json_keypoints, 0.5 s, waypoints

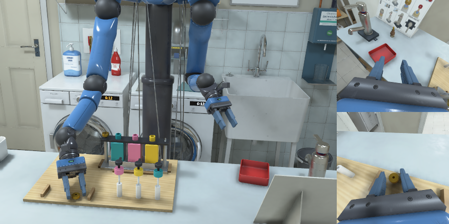R 729 -182 32, 74 38 -56, 46 -89 0, 40. L 408 337 181, 70 43 -57, 53 -85 0, 45. Base. Camera 1687 179 698, -93 -6 -35, -8 100 3
{"right": {"points": [640.8, -228.1, 99.2, 715.5, -155.6, 32.4, 742.9, -208.9, 32.1]}, "left": {"points": [324.6, 285.0, 249.9, 425.4, 309.0, 181.2, 390.9, 364.7, 181.2]}, "base": [0.0, 0.0, 0.000]}

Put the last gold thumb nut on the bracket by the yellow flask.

{"right": {"points": [641.1, -228.1, 100.0, 724.7, -173.3, 33.0, 733.9, -191.1, 32.9]}, "left": {"points": [324.3, 285.2, 251.2, 425.1, 309.1, 182.4, 390.6, 364.8, 182.5]}, "base": [-0.6, -0.4, 0.000]}
